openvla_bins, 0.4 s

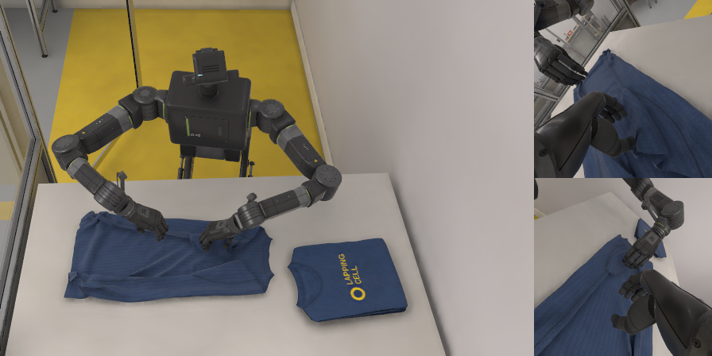R -377 170 1867, -8 64 76, 100 4 7, 40, tips 15 19 124, 21 75 126, 4 75 125, -12 75 122, -28 77 109. L -165 221 1933, -9 71 70, 97 21 -8, 41, tips 15 -19 124, 21 -74 125, 4 -75 125, -12 -75 122, -28 -77 109. Base. Camera 2465, 8 -65 -76

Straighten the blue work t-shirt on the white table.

128 128 128 128 128 128 108 128 128 128 128 128 128 128 128 128 128 128 128 128 128 128 127 130 130 128 128 128 107 128 128 128 128 128 128 128 128 128 128 128 128 128 128 128 128 128 128
